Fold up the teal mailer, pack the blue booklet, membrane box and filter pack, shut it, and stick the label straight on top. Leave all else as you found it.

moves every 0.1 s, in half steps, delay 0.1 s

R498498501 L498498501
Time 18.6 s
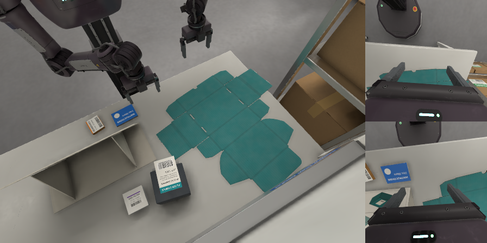C564 R454657357500600500590500545110e374633387 L510652411500600500590500544110e528541470

R498494501 L497494502
R497480502e503482500 L496480501e500484500
R496464501e502464499 L497464500e500468500
R497452500e503456498 L498452501e500456500
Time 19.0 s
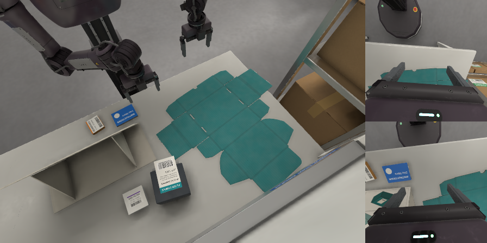C564 R455652357500600500590500545110e375629387 L510647411500600500590500544110e527536470

R497450500e506456498 L497448502e498452501
R498450501e504458499 L497450502e498454501
R497458502e502460499 L498458501e500462500
R497462502e502460499 L498462501e502466499
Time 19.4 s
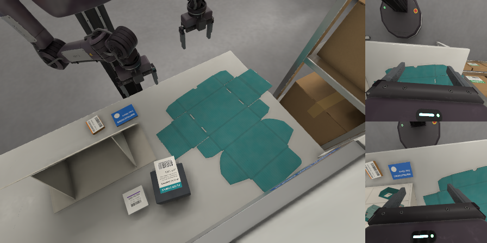C564 R454641357500600500590500545110e375620386 L510636412500600500590500544110e527526470

R497468500e500460500 L498468501e504472499
R497482500e498470501 L496480501e504486499
hold
hold
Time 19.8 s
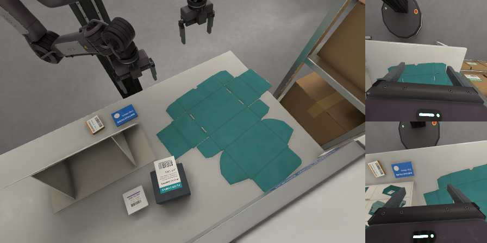C564 R454638357500600500590500545110e374613387 L510633412500600500590500545110e528522470

L498498501
hold
hold
B501503501
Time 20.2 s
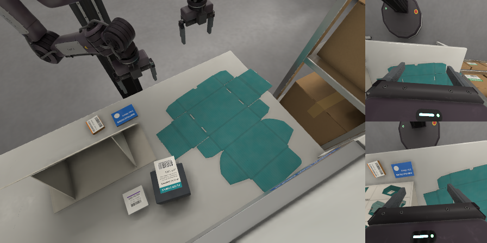C564 R455638357500600500590500545110e374614387 L510633411500600500590500544110e528522470

B504510504
B507519507
B510527510
B513534512
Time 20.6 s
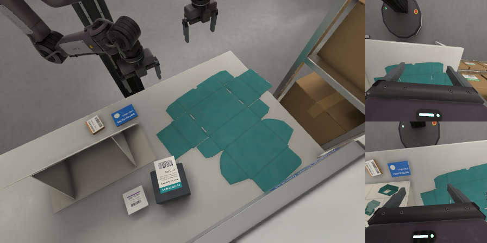C564 R463638359500600500589500546110e384614387 L518632414500600500589500546110e535522473

B515541515
B516546517
B517550518
B518552519
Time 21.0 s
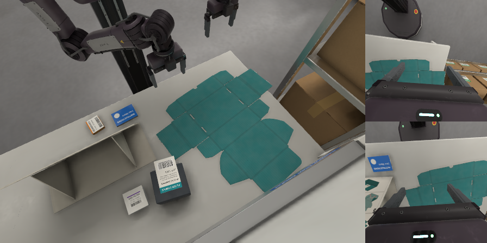C564 R489638365500600500586500551110e407614389 L540633423500600500586500551110e554521483

B519552520
B518550519
B517548518
B516545516
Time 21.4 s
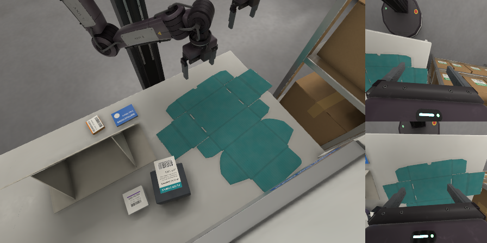C564 R520638375499600500583500556110e433614392 L568633436500600500583500556110e574522495

B515539514
B512532512
B509525510
B506517506
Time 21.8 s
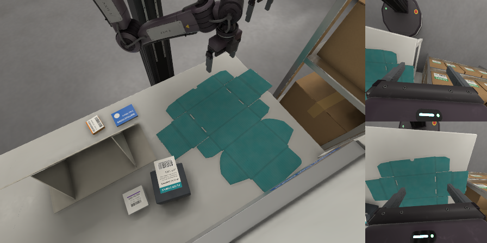C564 R535638380499600500581501559110e450614396 L581633443500600500581500559110e588522503

B503508503
hold
hold
hold
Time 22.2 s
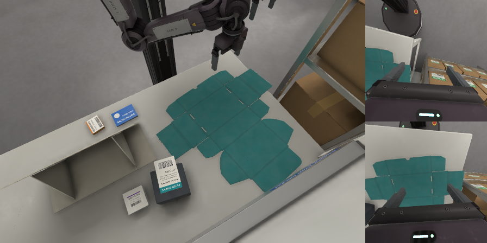C564 R536638381500600500581500559110e453614396 L582633444500600500581500559110e590522504

hold
hold
hold
hold
